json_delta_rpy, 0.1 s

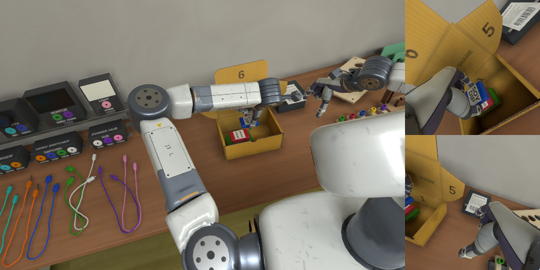R 590 -134 136, -5 37 -93, 99 16 1, 59, tips 15 -3 125, 15 97 126, 6 44 74, -10 41 66, -22 40 59. L 565 93 117, -2 20 -98, -99 -12 0, 27, tips 15 -17 124, 15 -74 125, 6 -45 63, -10 -43 56, -22 -42 51. Base. Camera -57 184 736, 68 10 -73, -1 -99 -14

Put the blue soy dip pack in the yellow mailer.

{"left": {"position": {"x": 2.8, "y": -13.2, "z": -0.7}, "rotation": {"roll": 0.0, "pitch": 0.1, "yaw": 0.6}, "grip": 0.13}}
